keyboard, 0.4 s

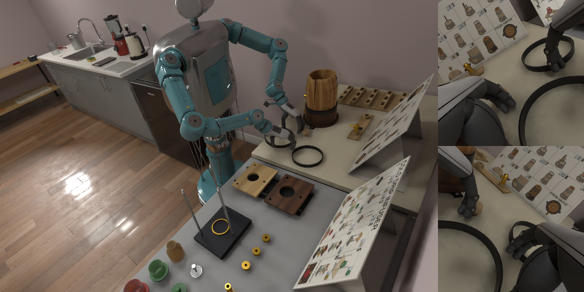R 144 790 968, 8 98 18, 92 0 -40, 67, tips 8 4 123, 24 86 125, 7 86 125. L 209 790 1085, -11 98 -16, -83 0 56, 65, tips 7 -6 123, 24 -86 125, 7 -86 125. Base. Camera 1575, -13 60 79, 98 21 0

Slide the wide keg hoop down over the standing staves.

R> a3 f5 s7 x21 thumb 2 3 0 L> d5 f5 w5 x16 thumb 3 -2 0
